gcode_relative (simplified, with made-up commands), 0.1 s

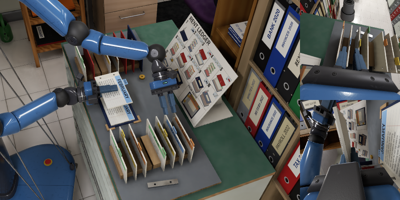R 481 38 131, 98 21 1, 1 0 -100, 9. L 697 -101 170, 25 -71 -65, -94 -34 1, 22. Base. Camera 552 -1041 1309, 5 66 -75, 100 -2 5

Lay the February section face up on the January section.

T1 G91 G1 X1.9 Y0.8 Z-0.9 A0.0 B0.3 C0.1 S0.0
